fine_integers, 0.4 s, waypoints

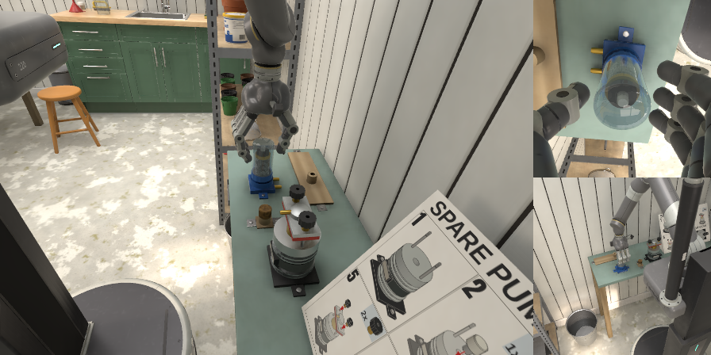R 543 122 124, 0 0 -100, -100 2 0, 69, tips 0 -47 176, 30 44 178, 0 45 179, -30 44 178. Base. Camera 394 -486 481, 21 78 -59, 97 -22 6
54336,12195,12437,22018,-22390,15,6896,0,-4742,17599,3034,4410,17824,0,4484,17857,-3034,4396,17814,0,0,0

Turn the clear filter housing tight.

54336,12195,12437,21962,-22450,9,3939,0,-3228,17608,3034,2859,17835,0,2771,17866,-3034,2845,17825,10,0,0
